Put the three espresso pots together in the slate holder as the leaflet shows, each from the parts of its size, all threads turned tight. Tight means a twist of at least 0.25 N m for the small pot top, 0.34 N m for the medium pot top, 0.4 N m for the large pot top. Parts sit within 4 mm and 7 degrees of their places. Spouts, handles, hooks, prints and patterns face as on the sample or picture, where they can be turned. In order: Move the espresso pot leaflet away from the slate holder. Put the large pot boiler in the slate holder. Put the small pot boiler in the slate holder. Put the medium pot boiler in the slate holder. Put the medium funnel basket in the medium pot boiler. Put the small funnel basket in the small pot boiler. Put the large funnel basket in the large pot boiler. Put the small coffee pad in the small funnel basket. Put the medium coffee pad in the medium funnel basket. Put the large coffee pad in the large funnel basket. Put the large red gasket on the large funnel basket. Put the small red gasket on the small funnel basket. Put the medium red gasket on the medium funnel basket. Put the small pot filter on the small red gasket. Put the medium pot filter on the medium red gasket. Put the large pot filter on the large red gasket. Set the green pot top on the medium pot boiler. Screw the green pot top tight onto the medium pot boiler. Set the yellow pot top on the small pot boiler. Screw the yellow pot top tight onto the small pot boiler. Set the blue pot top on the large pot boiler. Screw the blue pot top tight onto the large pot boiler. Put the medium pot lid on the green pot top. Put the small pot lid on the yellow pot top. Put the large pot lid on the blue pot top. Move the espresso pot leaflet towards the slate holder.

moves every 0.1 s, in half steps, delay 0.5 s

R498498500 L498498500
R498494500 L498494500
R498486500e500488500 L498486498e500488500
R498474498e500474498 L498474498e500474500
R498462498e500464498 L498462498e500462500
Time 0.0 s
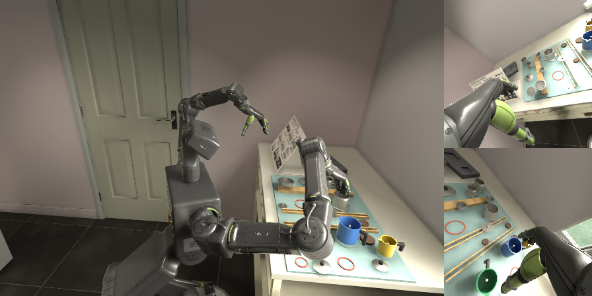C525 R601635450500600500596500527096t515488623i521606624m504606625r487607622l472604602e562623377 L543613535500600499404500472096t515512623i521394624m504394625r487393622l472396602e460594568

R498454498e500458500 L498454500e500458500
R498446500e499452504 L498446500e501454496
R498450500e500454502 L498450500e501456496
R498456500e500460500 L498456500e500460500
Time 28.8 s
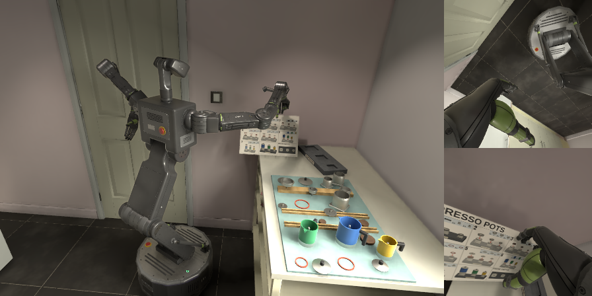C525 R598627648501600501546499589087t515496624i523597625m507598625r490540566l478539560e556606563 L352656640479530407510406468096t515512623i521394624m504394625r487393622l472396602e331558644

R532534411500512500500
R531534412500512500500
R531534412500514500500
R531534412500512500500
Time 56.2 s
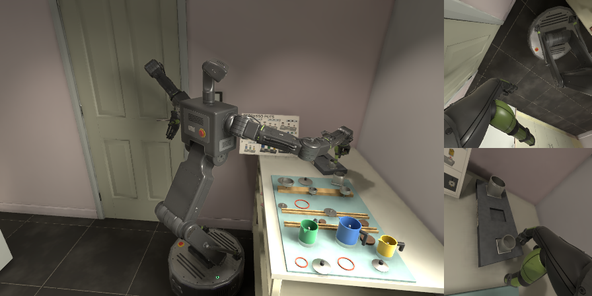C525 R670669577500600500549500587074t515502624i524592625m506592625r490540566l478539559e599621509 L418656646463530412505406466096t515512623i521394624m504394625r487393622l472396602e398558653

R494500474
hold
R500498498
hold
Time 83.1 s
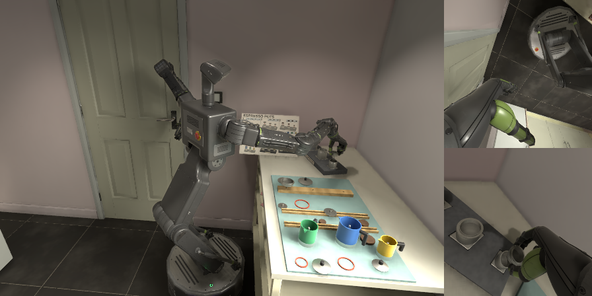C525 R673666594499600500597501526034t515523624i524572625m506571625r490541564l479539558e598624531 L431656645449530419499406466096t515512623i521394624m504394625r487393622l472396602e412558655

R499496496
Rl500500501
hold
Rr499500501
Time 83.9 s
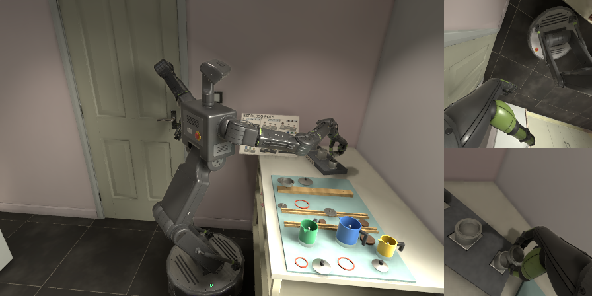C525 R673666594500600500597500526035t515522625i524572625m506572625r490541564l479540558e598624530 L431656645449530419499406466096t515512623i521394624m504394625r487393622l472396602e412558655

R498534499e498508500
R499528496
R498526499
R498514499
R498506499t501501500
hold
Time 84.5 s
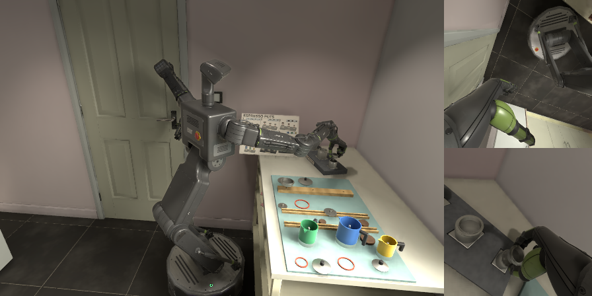C525 R673671593500600500597500526035t515522625i524572626m506572625r490541564l479540558e598625530 L431656645449530419499406466096t515512623i521394624m504394625r487393622l472396602e412558655

hold
hold
R498506499t500501500i500499500
R498510499t500499500i500501500m500501500
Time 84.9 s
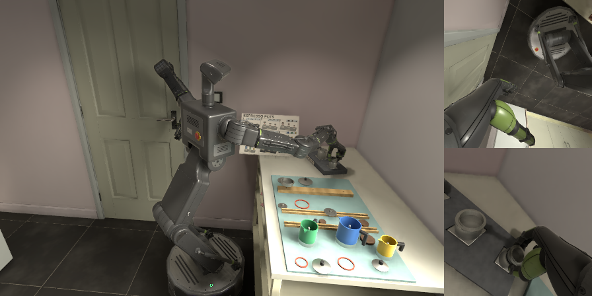C525 R673675593500600500597500526035t515522625i524572626m506572625r490541564l479540558e597627530 L431656645449530419499406466096t515512623i521394624m504394625r487393622l472396602e412558655

R497510497t500497500i500504500m500504500
R497512497t500494500i500506500m500506501
Rt500488500i500510500m500514502r500500501l500500501
Rt500491500i500507500m500517503
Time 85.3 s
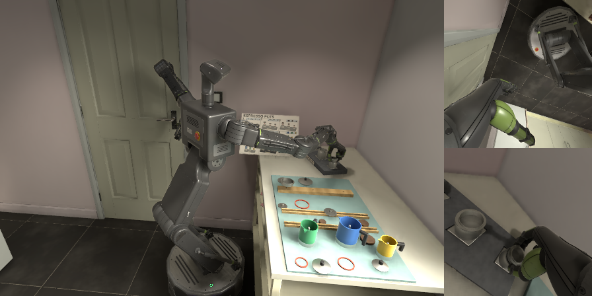C525 R673675593501600500597499526035t515522625i524572626m506572625r490541564l479540558e597627530 L431656645449530419499406466096t515512623i521394624m504394625r487393622l472396602e412558655

R497504497m500518503
R500480498t500499499m500502500r500499501
R497460495500498500500t500494500i500506500m500501500
R482450488500490500500t500486500i500515500m500508500
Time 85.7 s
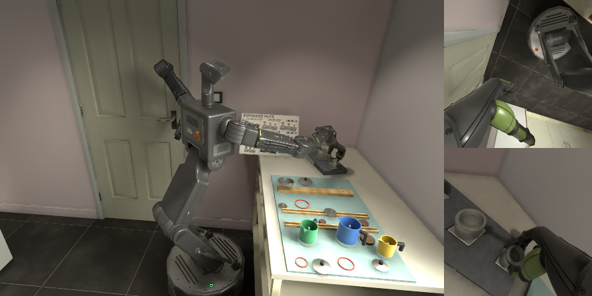C525 R673676594501600500597499526042t515517625i524577626m506572623r490541564l479540558e597628530 L430656645449530419499406466096t515512623i521394624m504394625r487393622l472396602e412558655

R469452477500482500500t500487500m500510500
R458470465500476500500
R448492458500470500500
R441500455500466502500
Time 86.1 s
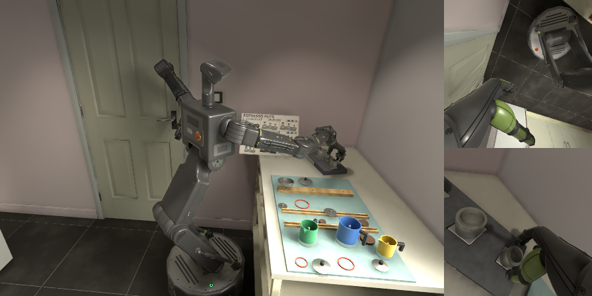C525 R673674594500600500597500526060t515510624i524583626m506588626r490540566l478540559e597626529 L431656645449530419499406466096t515512623i521394624m504394625r487393622l472396602e412558655

R439500456500464502500e484498415
R439500456500462500500
R439500456500464500500
R439500456500464502500
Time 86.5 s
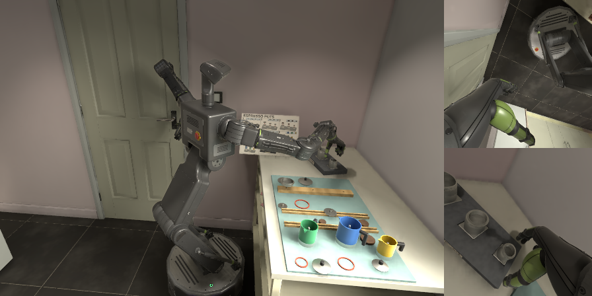C525 R665667588501600499592500540085t515497625i524597626m506597626r490540566l478540559e597626514 L430656645449530419499406466096t515512623i521394624m504394625r487393622l472396602e412558655

R441500455500464502500
R442498457500464502500
R440500458500464502500
R439500456500464500500
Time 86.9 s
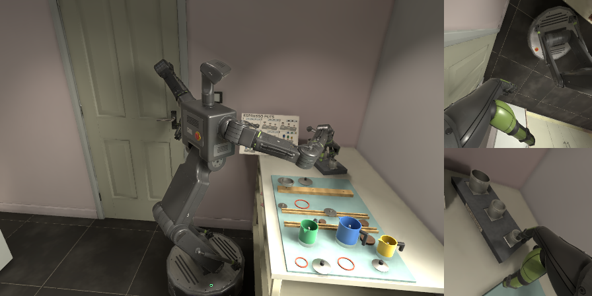C525 R652667579501600499577500563086t515496625i524597626m506597626r490540566l478540559e593626496 L431656644449530419499406466096t515512623i521394624m504394625r487393622l472396602e412558655

R441500455500464500500
R442500457500464502500
R442500457500464502500
R442500457500466500500
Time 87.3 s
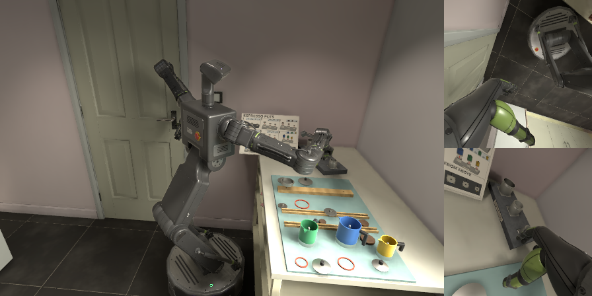C525 R639668569500600499557500582086t515496625i524597626m506597626r490540566l478540559e587623483 L431656644449530419499406466096t515512623i521394624m504394625r487393622l472396602e412558655

R442500457500466500500
R442500457500464502500
R442500457500464502500
R442502457500464500500
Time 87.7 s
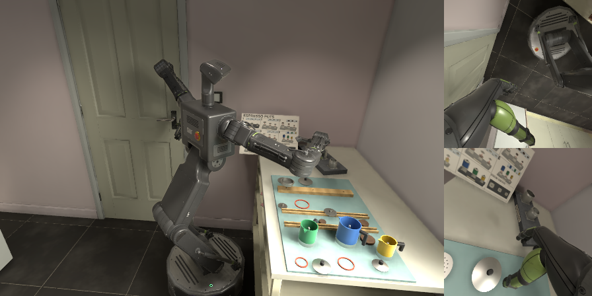C525 R626668560500600500533500595086t515496625i524597626m506597626r490540566l478540559e580618471 L431656644449530419499406466096t515512623i521394624m504394625r487393622l472396602e412558655

R442502457500464500500
R442500457498464500500
R442500459498464500500
R444502461500466502500
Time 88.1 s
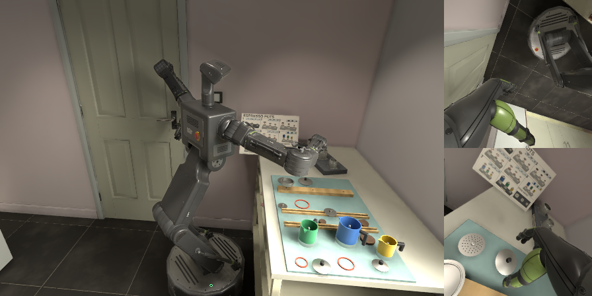C525 R613668550500600500506500600086t515496625i524597626m506597626r490540566l478540559e572611463 L430656644449530419499406466096t515512623i521394624m504394625r487393622l472396602e412558655

R449502463500470502500
R462500473500476500500
R475500482498484500500e488496493
R490500492
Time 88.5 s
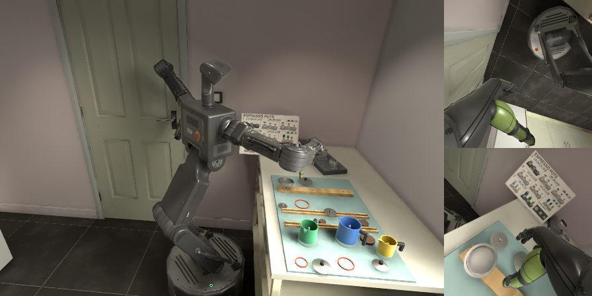C525 R600668541501600500479500598086t515496625i524597626m506597626r490540566l478540559e566604458 L430656644449530419499406466096t515512623i521394624m504394625r487393622l472396602e412558655

R498498499
hold
hold
R500500502
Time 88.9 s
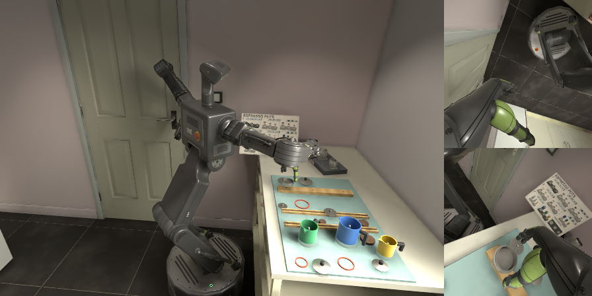C525 R590669534500600500459500591086t515496625i524597626m506597626r490540566l478540559e561599455 L430656644449530419499406466096t515512623i521394624m504394625r487393622l472396602e412558655

hold
R500500502
R501500504
hold
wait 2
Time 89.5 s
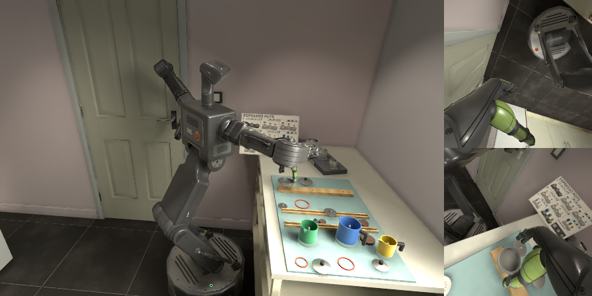C525 R589669533500600500458500591086t515496625i524597626m506597626r490540566l478540559e561600455 L430656644449530419499406466096t515512623i521394624m504394625r487393622l472396602e412558655

R504514501
R509526502
R509530502t500505501i499499500m500498500r500500499
R504526501t500504500i500497500m500496500r500501500
R500524500t500511500i500489500m500488500
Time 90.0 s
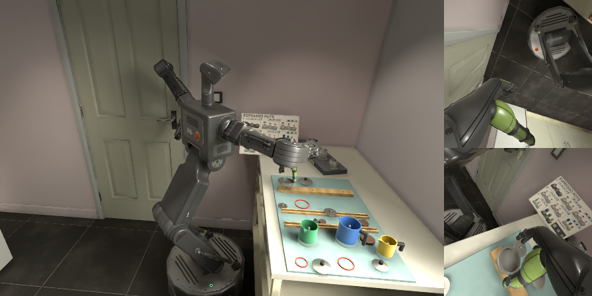C525 R589669533500600500458500591086t515496625i524597626m506597626r490540566l478540559e561600455 L430656644449530419499406466096t515512623i521394624m504394625r487393622l472396602e412558655

R498522500i500490500m500488500r500500501
R500512500t500508500i500491500m500495500
Rt500502500i500497500m500497500l501499501
Rt500498500i500502500m500499500
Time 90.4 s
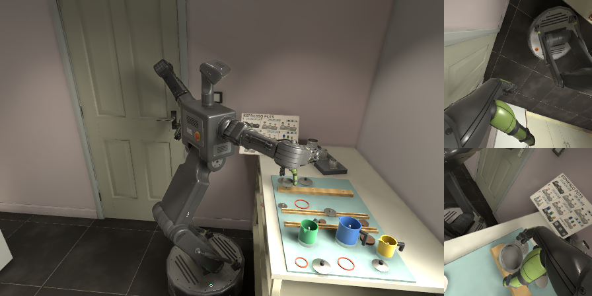C525 R590675534500600500458500591081t515500625i524596626m506595625r490540565l478540559e563602457 L430656644449530419499406466096t515512623i521394624m504394625r487393622l472396602e412558655

Rt500503500i499500500m500497500r500500499l501500500
Rt500508500i500497500m500495499r500500497l500500497
Rt500511500i500495500m500494499l501500497
Rr500500497l501500497
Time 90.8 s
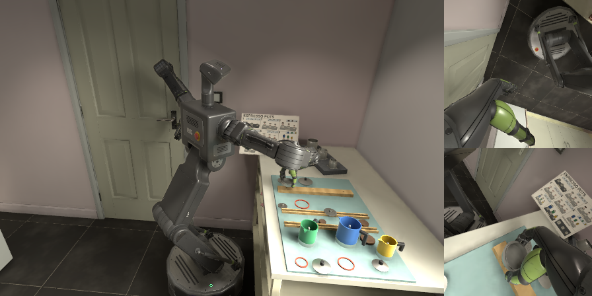C525 R590678533500600500458500591063t515508625i524586626m506586626r490540566l478539559e564603457 L430656644449530419499406466096t515512623i521394624m504394625r487393622l472396602e412558655

Rt500510499i499495500m500493499r500500497l501501497
Rr500500497
R499496502t501510499i499495500m500493499r500500497l500500498
Rt500508499m500494499r500500497l500500498
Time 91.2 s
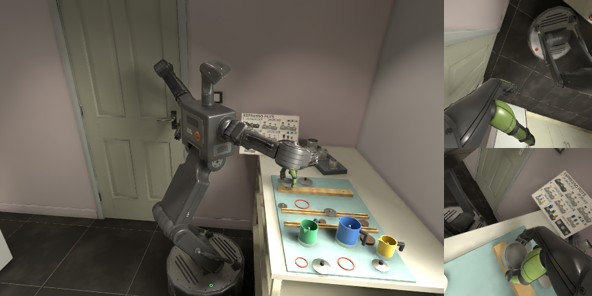C525 R590678533500600500458500591060t515509625i524585626m506583625r490540564l479539557e564603457 L430656644449530419499406466096t515512623i521394624m504394625r487393622l472396602e412558655

R500498500t500505500i500497500m500496500l500500498
Rt500503500i500498500m500497500r500501498l500501498
Rt500502500i500499500r500502499l500501500
R502490500t500501500i500500499m500498500r500502501l500500501
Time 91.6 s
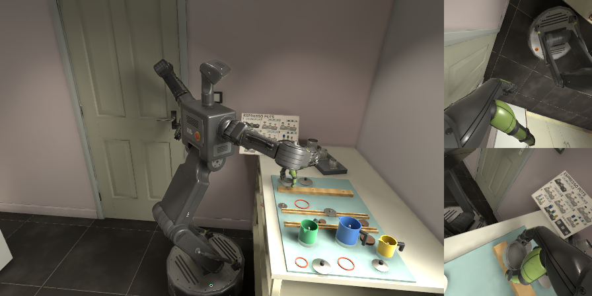C525 R590678534500600500458500591058t515511624i523584626m506583625r490540561l479540554e564603457 L430656644449530419499406466096t515512623i521394624m504394625r487393622l472396602e412558655

R502476500r500501502l500500503
R502464501t500501500r500500503
R505456503500502500500r500499503l501499503
R514458507500506500500t499500500i500501501m501499500r500499503
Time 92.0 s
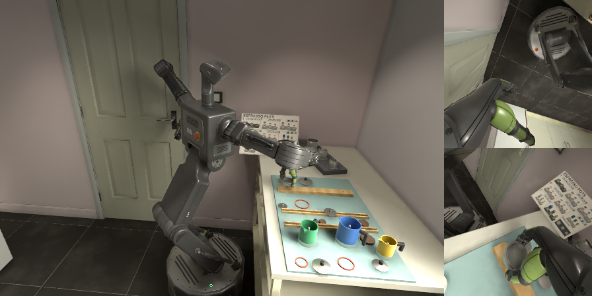C525 R590678534500600500458500591059t515510624i524584626m506583625r490541558l479540552e564603457 L430656644449530419499406466096t515512623i521394624m504394625r487393622l472396602e412558655

R529464515500514500500
R550472524500522500500l500500501
R566482531500530500500t500505500i500497500m500497499
R575488535500536500500t501510500i500495500m499495499r500501498l500501499
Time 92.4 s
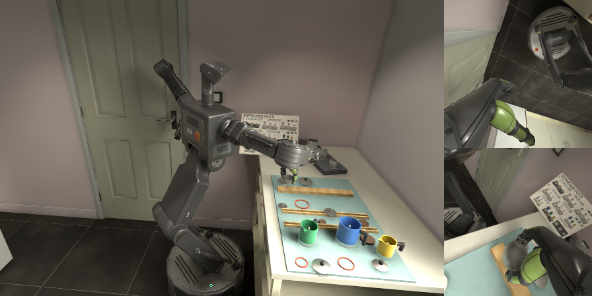C525 R591671534500600500459500591060t515509624i524584625m506583626r490541561l479540555e563601456 L430656644449530419499406466096t515512623i521394624m504394625r487393622l472396602e412558655

R579488535500536500500t501512500i500494500m499494499r500500497l501500498
R577488536502536500500m500494499l501501498
R577488536502536500500t500506499i499497499m500495499r500500497l500501498
R577486534500536498500t500504500i499498500m500496500l500500498
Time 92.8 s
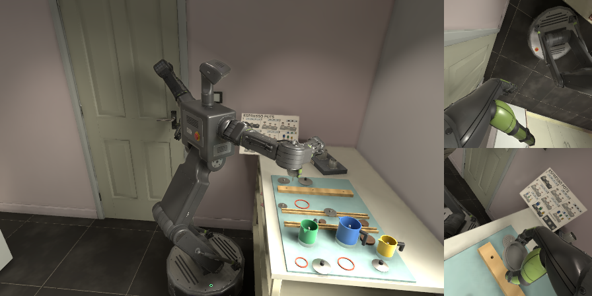C525 R601665538500600500474500596061t515508624i524585626m507583626r490540563l479539557e566604458 L430656644449530419499406466096t515512623i521394624m504394625r487393622l472396602e412558655

R577486534500538498500t500503500i500499500r499501498l500500498
R577488536500538500500t500502500m500497500r499501500l501500500e535520541
R575488536500536500500i500500499r500500502l500500502
R577486536500536498500t500502500m500498500r500500503
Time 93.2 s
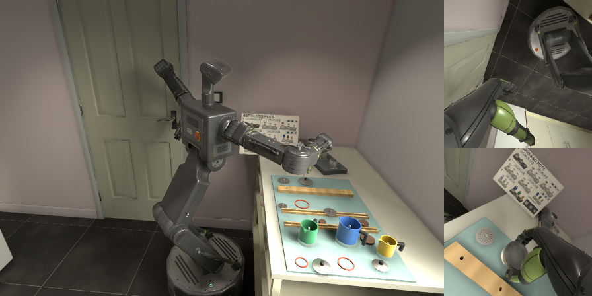C525 R618663546499600500501500600057t515511625i524583626m506582625r490541560l479540555e574612465 L431656644449530419499406466096t515512623i521394624m504394625r487393622l472396602e412558655

R577488534500536498500t500502500i500501500r500499503l500499502
R575488535500536498500l500499502
R575488535500536498500t500501500r500500502
R577488536500536498500i500499500l501500502
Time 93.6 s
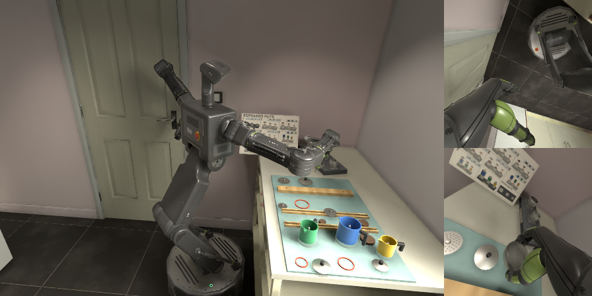C525 R635660554499600500529500596058t515509624i524583625m506582626r490541559l479540554e582617474 L431656644449530419499406466096t515512623i521394624m504394625r487393622l472396602e412558655

R577488536500536498500r500500502
R575488535500536498500
R570488532500534498500
R558488526500528498500
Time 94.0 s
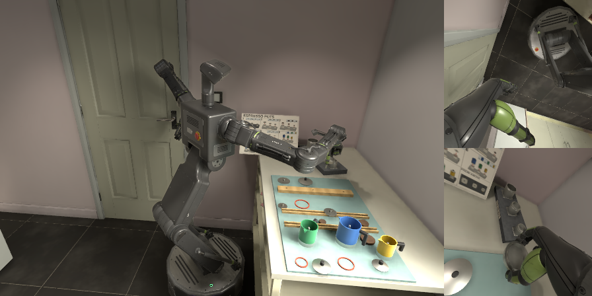C525 R653658561499600500555500584059t515509624i524585625m506582626r490540562l478539557e590621487 L431656644449530419499406466096t515512623i521394624m504394625r487393622l472396602e412558655

R541492516498520499500
R523494509500512498500
hold
R500498498500502498500
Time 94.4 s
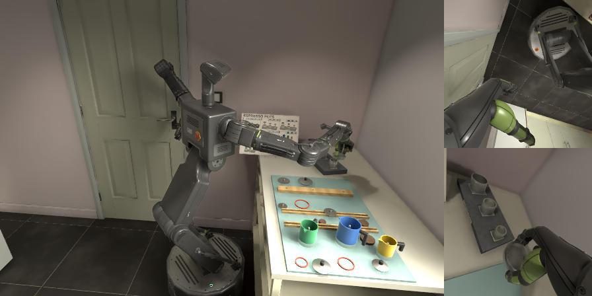C525 R669656569499600501575500566059t515509624i524584625m506582626r490541564l479539558e596621504 L431656644449530419499406466096t515512623i521394624m504394625r487393622l472396602e412558655

Rm500499499
hold
B501501504
B505505516
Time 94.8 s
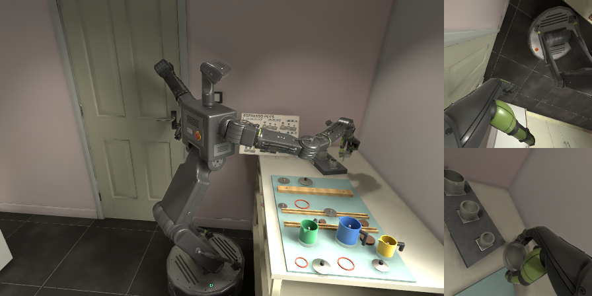C525 R676655572499600500582500558059t515509624i524584625m506582626r490541564l479539558e598619511 L431656645449530419499406466096t515512623i521394624m504394625r487393622l472396602e412558655

R498496500 B511510533
B516515549
B520518560
B521520565
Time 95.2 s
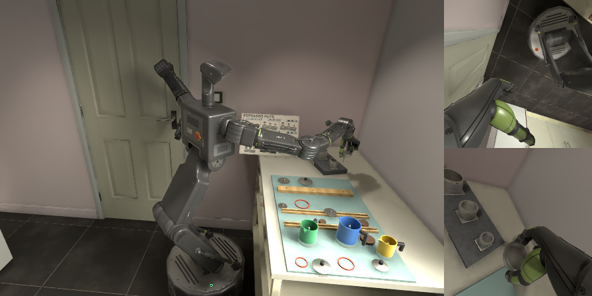C525 R676655573500600500582500558060t515509624i524584625m506582625r490541564l479539558e598619512 L430656644449530419499406466096t515512623i521394624m504394625r487393622l472396602e412558655

B521520564
B519518558
B515514548
B510510534
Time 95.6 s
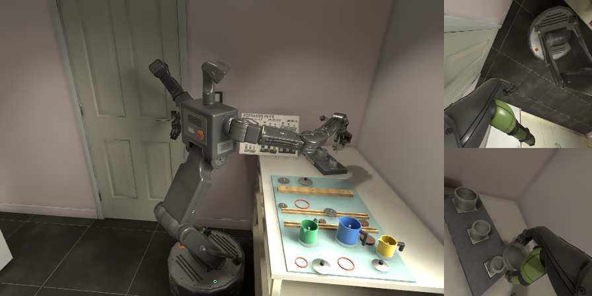C525 R674655607500600500573500568060t515509624i524584625m506582625r490541564l479539558e606619537 L421656645461530413503406466096t515512623i521394624m504394625r487393622l472396602e402558653

B505505516
Rm501498500
hold
hold
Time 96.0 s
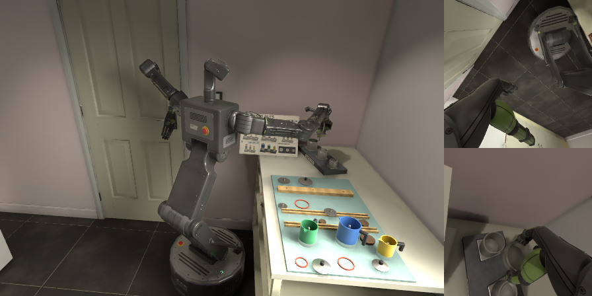C525 R664655654500600499560500580060t515509624i524584625m506582625r490541564l479539558e610619570 L409656645477529407509406468096t515512623i521394624m504394625r487393622l472396602e389557649

hold
hold
hold
hold
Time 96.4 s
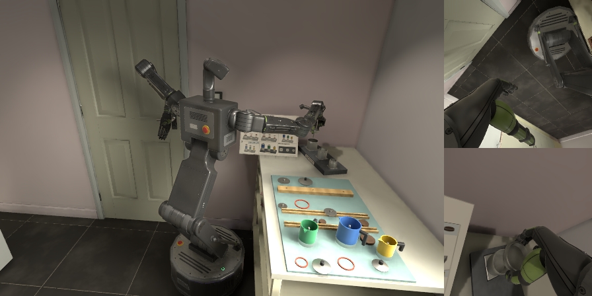C525 R662655659500600500557500582059t515509624i524584625m507582625r490541564l479539558e610619576 L407656644479530407510406468096t515512623i521394624m504394625r487393622l472396602e386557648

hold
Rm499499500
hold
R500508500
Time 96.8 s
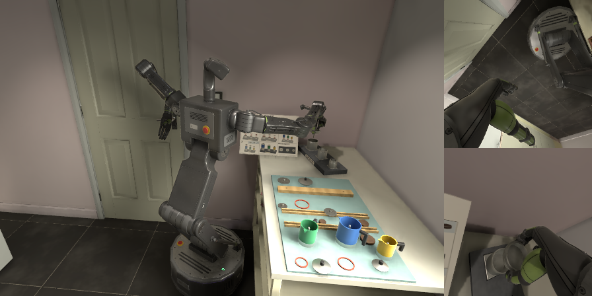C525 R662655660500600500557500582059t515509624i524584625m507582625r490541564l479539558e610619576 L407656645479530407510406468096t515512623i521394624m504394625r487393622l472396602e386558648

R500522500
R498536500
R500546500
R500546498
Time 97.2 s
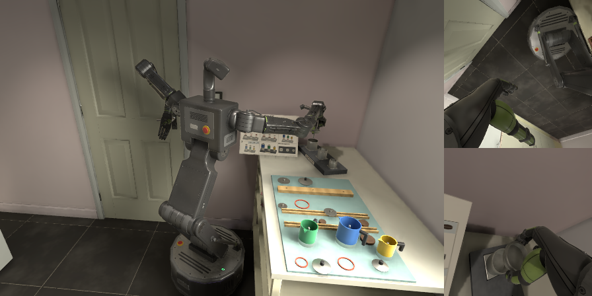C525 R662655660500600500557500582060t515509624i524584625m506582625r490541564l479539558e610619576 L407656644479530407510406468096t515512623i521394624m504394625r487393622l472396602e386558648

R500536498
R498526498
R498518498
R498510498
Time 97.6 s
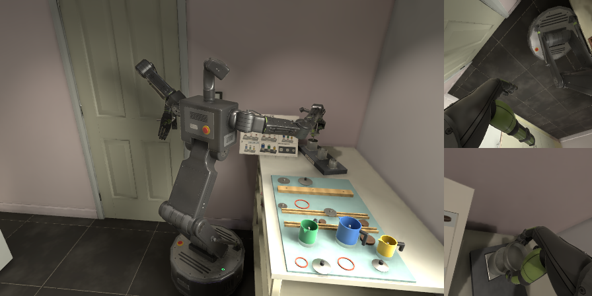C525 R663663660500600500557500582060t515509624i524584625m506582626r490541564l479539558e609623576 L407656644479530407510406468096t515512623i521394624m504394625r487393622l472396602e386558648

R498502500
hold
hold
R498504498t500501500
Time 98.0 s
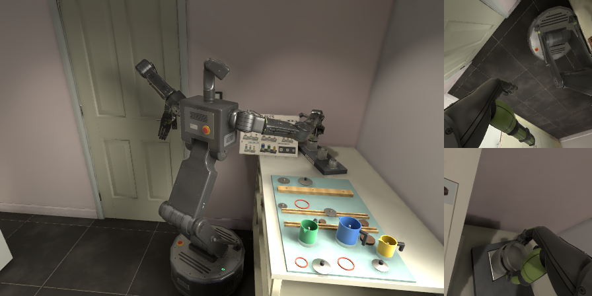C525 R663670660500600500557500582060t515509624i524584625m506582625r490541564l479539558e609626576 L407656644479530407510406468096t515512623i521394624m504394625r487393622l472396602e386558648

R498506498
R498508498t500499500i500501500m500501500
R498510498t500497500i500503500m500503500
Rt500496500i500505500m500506501
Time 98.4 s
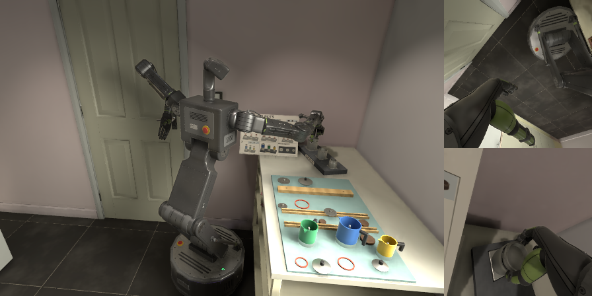C525 R663670660500600500557500582059t515509624i524584625m506582625r490541564l479539558e609626576 L407656644479530407510406468096t515512623i521394624m504394625r487393622l472396602e386558648

R498510498t500490500i500510500m500515501
R498508498t500493500m501517501r500500501l500500501
R500500498m501512500
R500478498m501501500r500500501
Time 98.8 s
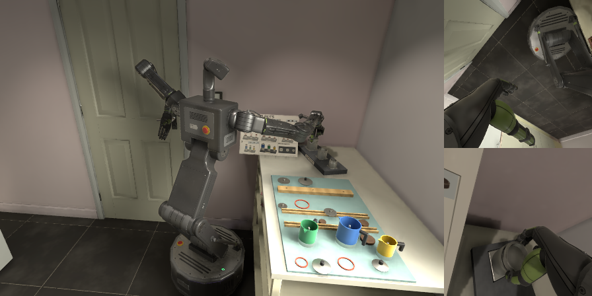C525 R663671660501600501557499582062t515507624i524585625m505582624r490541564l479539558e609626576 L407656644479530407510406468096t515512623i521394624m504394625r487393622l472396602e386558648

R499462494t500506500i500494500m500493500r500500501l500500501
R500452476500504500500t500512500i500488500m500488500
R504452456500508500500t500512500i500488500m500488500
R508470435500510500500t500511500i500489500m500488500
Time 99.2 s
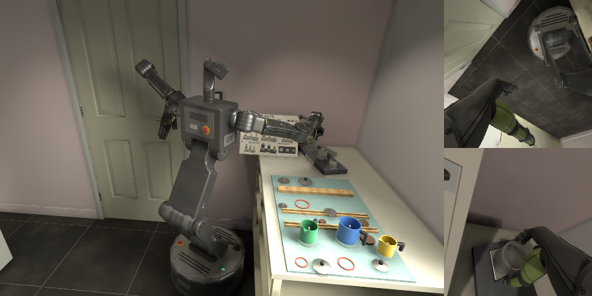C525 R663672660500600500557500582082t515499624i524595625m506598625r490541565l479539559e609626576 L407656645479530407510406468096t515512623i521394624m504394625r487393622l472396602e386558648

R510490415500512500500t500503500i500495500m500495500
R511500403500514500500t500503500i500496500m500495500e503492410
R512500401500516502500t500503500m500496500e497486409
R512500401500516502500t500499500i500499500m500499500e492484415
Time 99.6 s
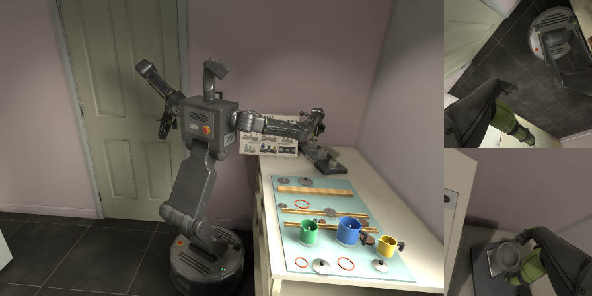C525 R663663655500600500560500580061t515509625i524584625m506587625r490541566l479539560e610623571 L407656645479530407510406468096t515512623i521394624m504394625r487393622l472396602e386558648

R510500400500516500500t500504500i499497500m500498500r500500499l500500499
R510498400500516500500t500500499i500499500m499500500r500499500l501500500
R511500403500516502500t500505500i500498500m500497500l500500499
R511500407500514502500t500501500i500501500m500499500r500500501l500500501
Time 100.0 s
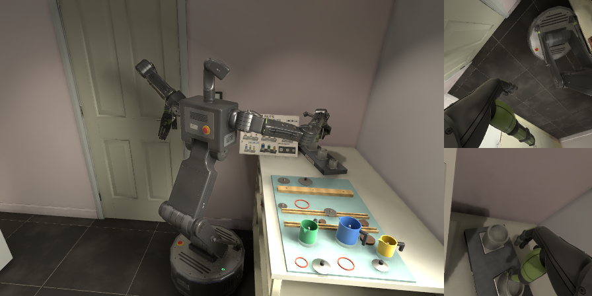C525 R666662635500600500568500573049t515514625i524578625m506579625r490541566l479539560e611621553 L407656644479530407510406468096t515512623i521394624m504394625r487393622l472396602e386558648

R508500414500514500500
R506500434500510500500t500499500m500501500
R504500458500506500500
R502498482
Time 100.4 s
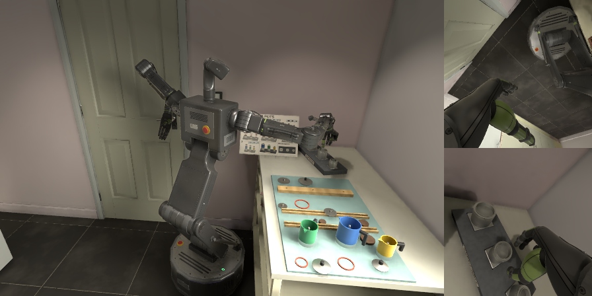C525 R668663613500600500577500564045t515516624i524576625m506577625r490540566l479539559e607617535 L407656644479530407510406468096t515512623i521394624m504394625r487393622l472396602e386558648

Rl500500499
hold
hold
B500500499
